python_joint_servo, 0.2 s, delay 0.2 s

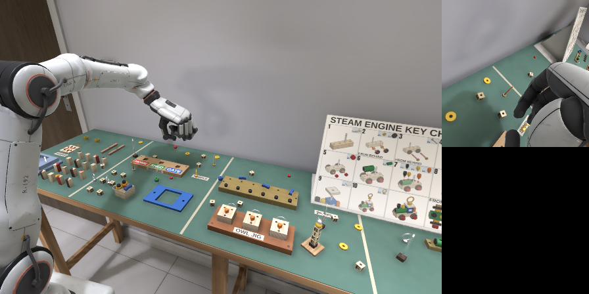R joints -3 19 83 -66 89 67, 675 -104 116, 3 -2 -100, 17 -98 3, 11, tips 24 43 154, 25 87 156, 9 62 104, -14 57 92, -30 55 84. Torso joints 364. Camera -124 -455 530, 87 19 -45, 23 -97 2
arm.servo_j([-0.052, 0.340, 1.453, -1.152, 1.554, 1.176])
arm.gripper.move(0.011)
arm.move_thumb(0.024, 0.043, 0.154)
arm.move_index(0.025, 0.087, 0.156)
arm.move_middle(0.009, 0.062, 0.104)
arm.move_ring(-0.014, 0.057, 0.092)
arm.move_little(-0.030, 0.055, 0.084)
torso.move(0.364)

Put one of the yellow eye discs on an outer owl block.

arm.servo_j([-0.194, 0.470, 1.272, -1.183, 1.640, 1.166])
arm.move_thumb(0.024, 0.044, 0.155)
arm.move_index(0.024, 0.089, 0.157)
arm.move_middle(0.009, 0.062, 0.106)
arm.move_ring(-0.014, 0.057, 0.094)
arm.move_little(-0.030, 0.055, 0.085)
